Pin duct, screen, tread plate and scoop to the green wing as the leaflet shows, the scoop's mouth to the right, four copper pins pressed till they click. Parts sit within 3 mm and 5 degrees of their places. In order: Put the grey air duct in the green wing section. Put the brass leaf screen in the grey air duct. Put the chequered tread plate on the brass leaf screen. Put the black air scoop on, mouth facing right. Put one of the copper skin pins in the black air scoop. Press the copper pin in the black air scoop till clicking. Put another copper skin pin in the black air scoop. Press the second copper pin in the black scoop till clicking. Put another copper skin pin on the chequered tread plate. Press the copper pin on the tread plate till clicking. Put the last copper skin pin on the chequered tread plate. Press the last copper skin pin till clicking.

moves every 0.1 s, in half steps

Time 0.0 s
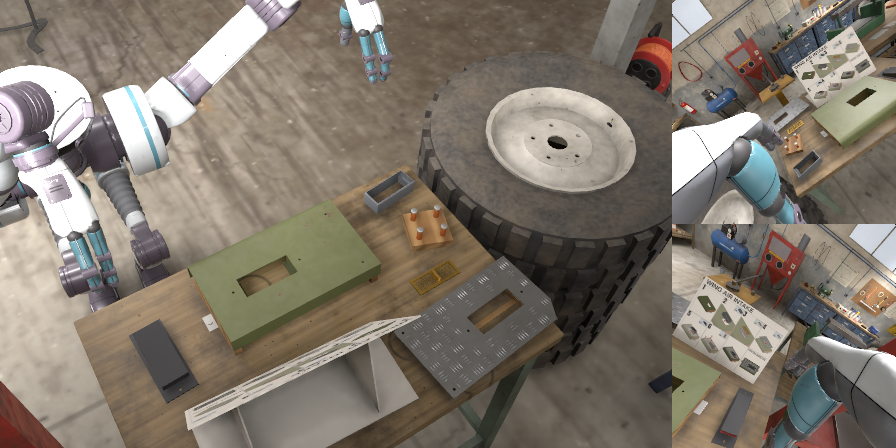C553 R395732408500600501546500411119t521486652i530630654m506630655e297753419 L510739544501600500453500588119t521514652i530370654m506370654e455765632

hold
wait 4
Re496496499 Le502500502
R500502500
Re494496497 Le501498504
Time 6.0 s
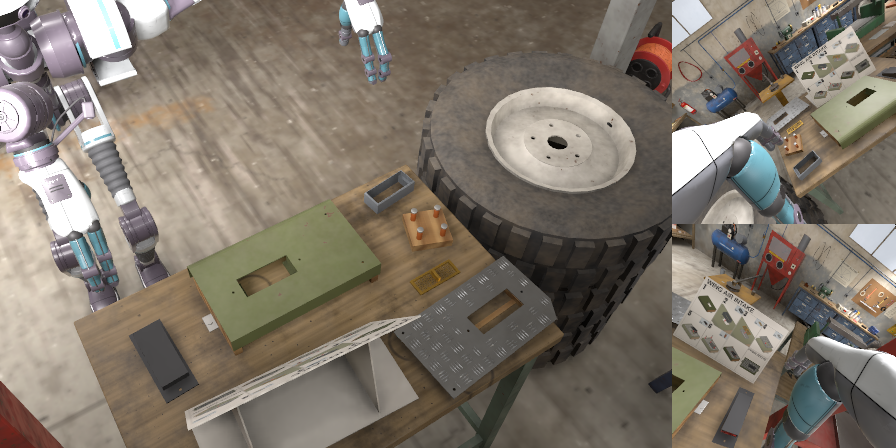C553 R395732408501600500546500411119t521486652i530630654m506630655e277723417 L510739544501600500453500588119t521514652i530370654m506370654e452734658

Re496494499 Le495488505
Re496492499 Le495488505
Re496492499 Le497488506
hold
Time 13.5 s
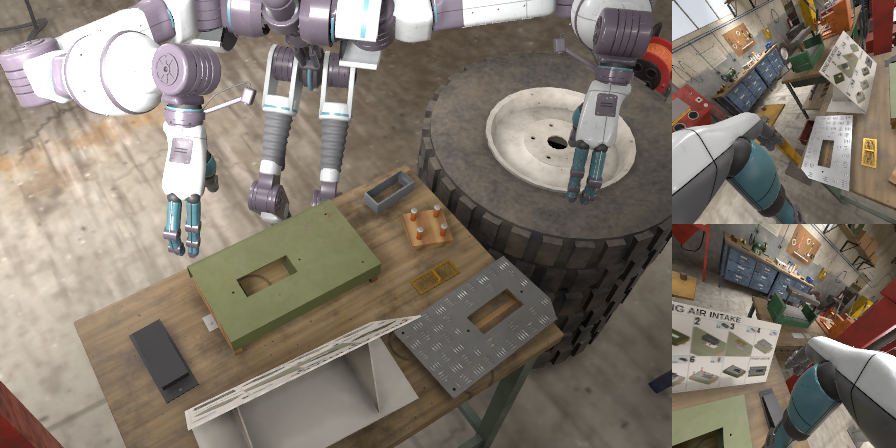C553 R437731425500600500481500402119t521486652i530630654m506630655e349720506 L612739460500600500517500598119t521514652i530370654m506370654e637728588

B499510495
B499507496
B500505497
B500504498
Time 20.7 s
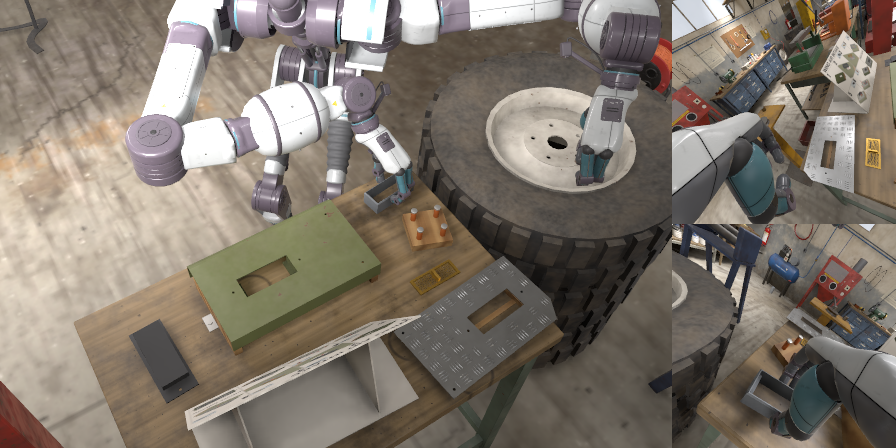C553 R530810509502600498562497422047t522523653i530590655m506591654e404754485 L613739458500600500519500598009t524463634i526421636m509445593e640728585

Rt502526494i500483496m500492498
R500494500t502528493i500482496m500491498
R500486500t502529493i500480495m500489497
R497474496
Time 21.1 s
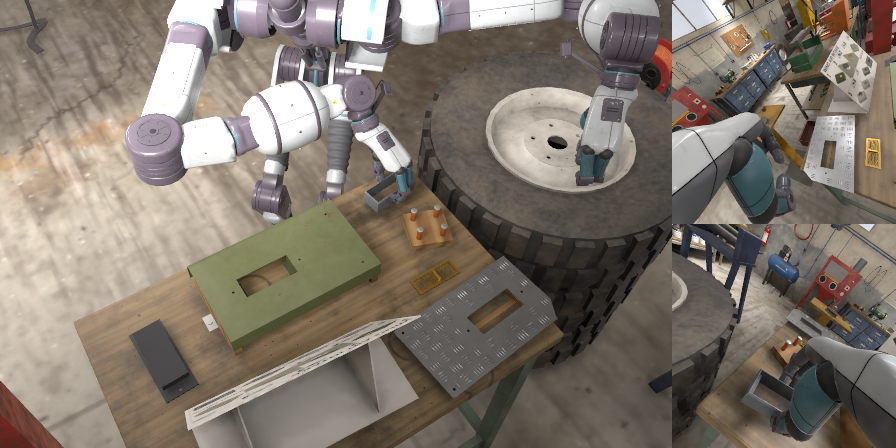C553 R529808509502600498562497422044t522525653i530589654m506590654e404753485 L613739458500600500519500598009t524463634i526421636m509445593e640728585

R491458491
R480446479500502500500t502527494i499482496m500490498e473462503
R468440466t502526494i499483496m500491498
R454440454498504502500t502525495
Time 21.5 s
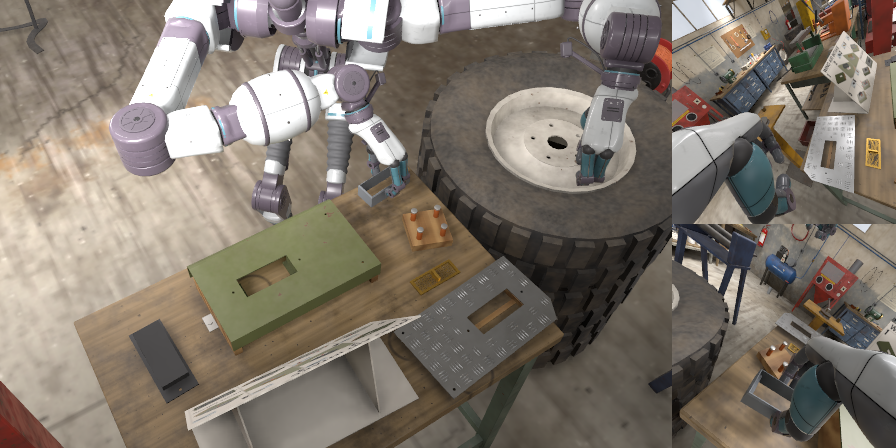C553 R524796504502600498562497421044t522525653i530589654m505589654e399747486 L613739458500600499519500598009t524463634i526421636m509445593e641728586

R443442444t502523495i500485497m501492498
R438450437500504502500e419472518
R434458431t502522496i500486497m500493498e416474523
R433464429500504502500t501521496m500493498e416478527
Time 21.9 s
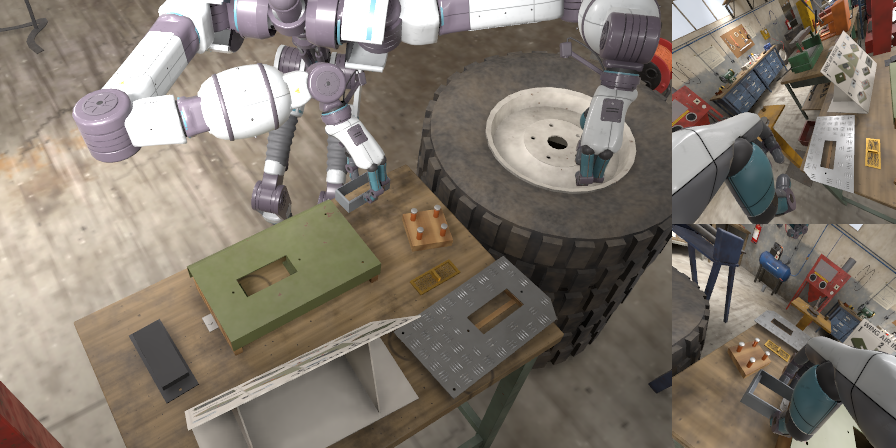C553 R510786490501600497560497420044t522524653i530589655m506589654e382741490 L613739458500600499519501598009t524463634i526421636m509445593e640729585

R431468429498504502500t501520496e418484530
R428476430498504502500i500487497e425492531
R429480428500506502500e427496531
R427482424498506502500e431496533
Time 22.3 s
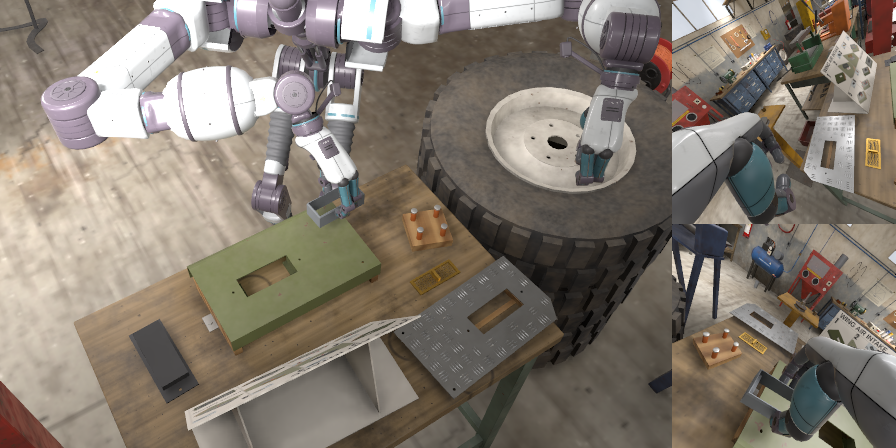C553 R495781474499600496557497418045t522524653i530589655m506589654e366738496 L613739458500600499519501598009t524463634i526421636m509445593e640728586

R429488426498504502500e439500532
R427492426498504502500e441504533
R427496426498504502500e448506532
R427500426500504502500e454504530
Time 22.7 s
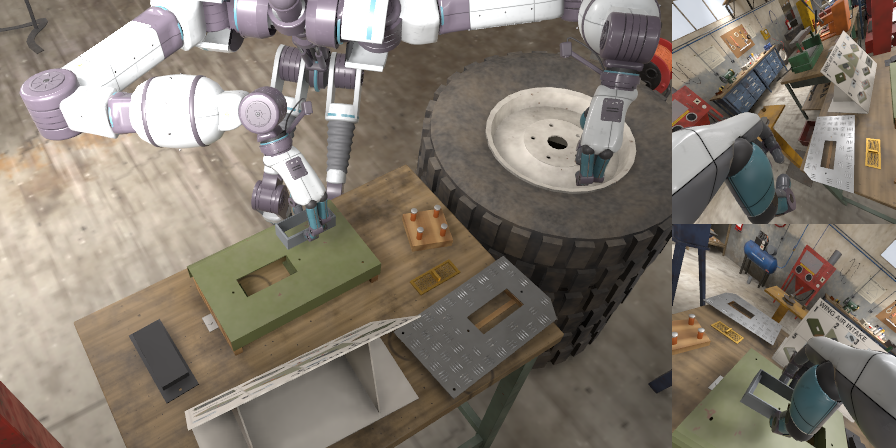C553 R479779458498600495554497416045t522524653i530589655m506589654e353739504 L613739458500600499519500598009t524463634i526421636m509445593e640728586

R429506426500504502500
R430512430498504502500
R436522437
R448528447498502500500
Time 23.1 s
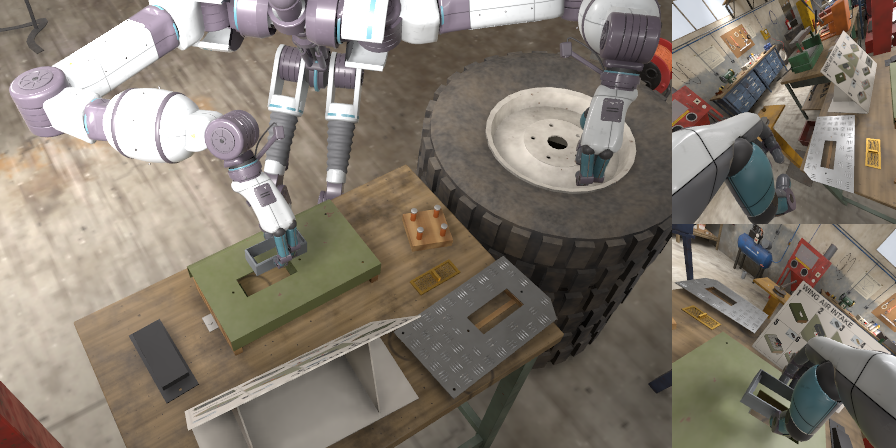C553 R464783444497600495553497415045t522524653i530589655m506589654e345742509 L613739458500600499519500598009t524463634i526421636m509445593e640728586

R465534461e484518512
R479534479498502502500e491512507
R491528493e496510503
R500516500
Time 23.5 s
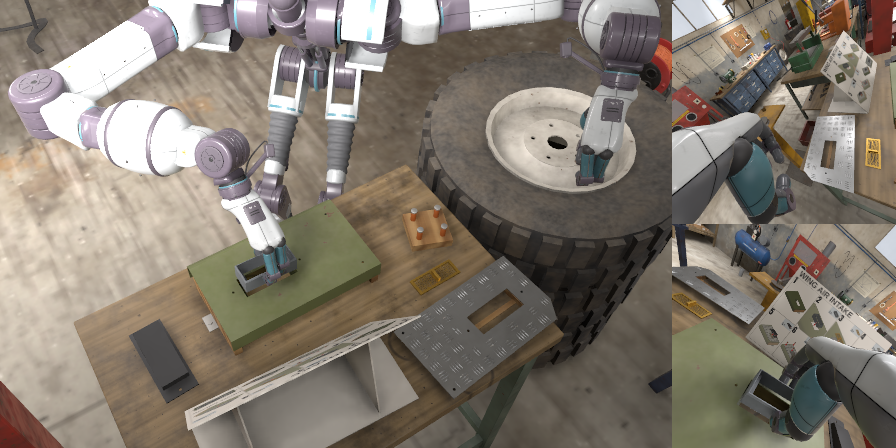C553 R460789440496600494552497415045t522524653i530589655m506589654e342746511 L613739458500600500519500598009t524463634i526421636m509445593e640728585

R502506502500500500500
hold
hold
R502504500500502502500
R502508500499502506500
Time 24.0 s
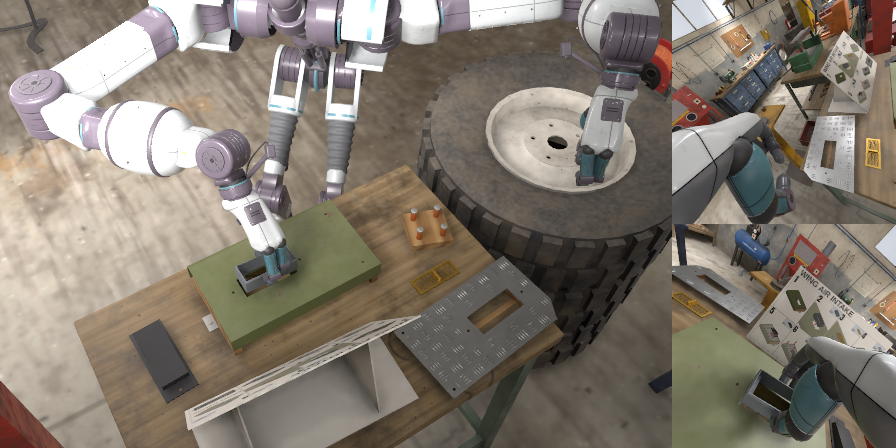C553 R460790440496600494551497414045t522524653i530589655m506589654e342746511 L613739458500600500519500598009t524463634i526421636m509445593e640728585

R504510502
R504508502t502519496
R502508502
R502508502501500496500
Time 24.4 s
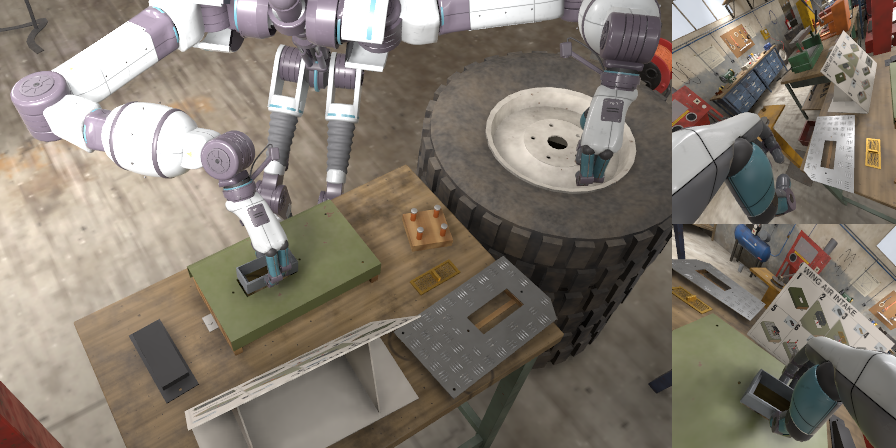C553 R460792440494600494551498414045t522524653i530589654m506589655e343746510 L613739458500600500519500598009t524463634i526421636m509445593e640728585

R500512500503500494500t503521496i499487497
R500516500505500493500
R500520500505500495500t503523495i500486497m500492497
R502524502502500496500
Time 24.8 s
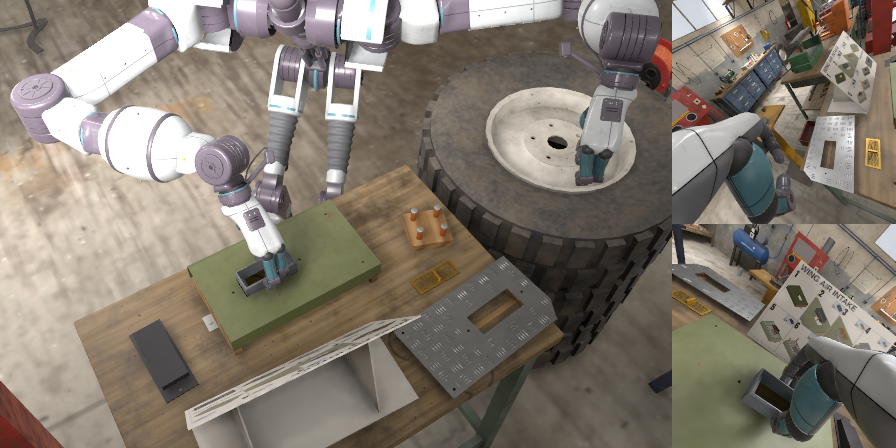C553 R460794440498600496551498414044t520524653i529589654m506589655e342749512 L613739458501600500519500598009t524463634i526421636m509445593e640728585

R504524502
R506518503
R505510505t506523496
Rt506525495i500485497
